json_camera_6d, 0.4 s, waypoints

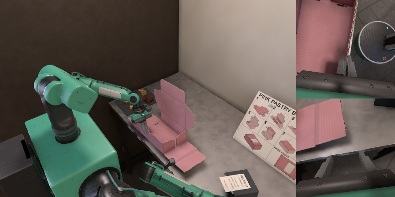R 130 389 1214, 61 35 71, 54 48 -69, 68. L -12 187 1427, 28 93 23, -83 36 -42, 3. Base. Camera 1083, -7 -79 -61
{"right": {"position": [0.130, 0.389, 1.214], "rotation": [0.587, -0.803, -0.105, 0.535, 0.482, -0.694], "gripper": 0.068}, "left": {"position": [-0.012, 0.187, 1.427], "rotation": [0.473, 0.073, -0.878, -0.835, 0.356, -0.420], "gripper": 0.003}, "base": [0.000, 0.000, 0.000]}

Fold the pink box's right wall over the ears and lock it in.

{"right": {"position": [0.171, 0.374, 1.235], "rotation": [0.587, -0.803, -0.105, 0.537, 0.483, -0.692], "gripper": 0.068}, "left": {"position": [-0.013, 0.188, 1.427], "rotation": [0.474, 0.062, -0.879, -0.834, 0.352, -0.425], "gripper": 0.000}, "base": [0.001, 0.000, 0.000]}
